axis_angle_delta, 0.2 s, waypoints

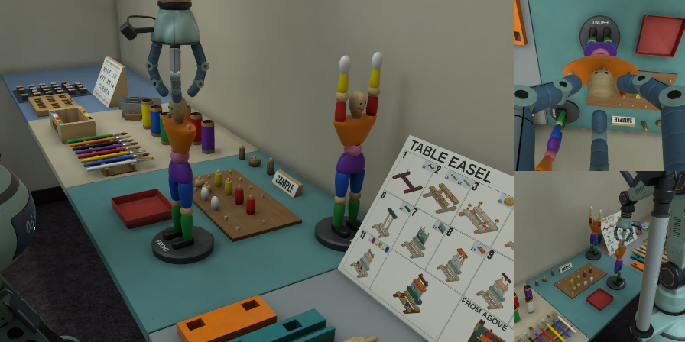R 371 -6 343, -1 -1 -100, 11 99 -1, 42, tips 0 -29 147, 25 14 146, -25 15 147. Base. Camera 318 -963 593, 20 90 -40, 98 -20 2

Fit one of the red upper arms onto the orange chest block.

position: 0.0 0.0 0.8; rotation: 0.54 0.16 0.83 0.5; gripper: 4.3; thumb: 0.0 -0.1 0.0; index: 0.0 0.0 0.0; middle: 0.0 0.0 0.0
base: 0.0 0.0 0.0
